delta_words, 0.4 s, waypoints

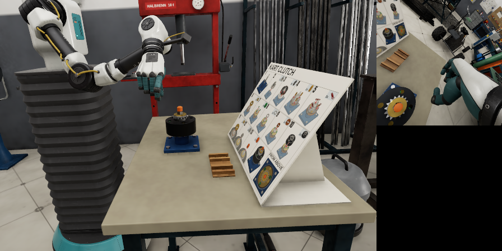R -92 148 675, -1 100 0, 1 0 -100, 25, tips 17 19 107, 16 75 107, 6 43 74, -10 40 66, -21 39 60. Base. Camera 1185, -2 32 95, 100 5 0

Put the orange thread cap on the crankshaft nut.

done
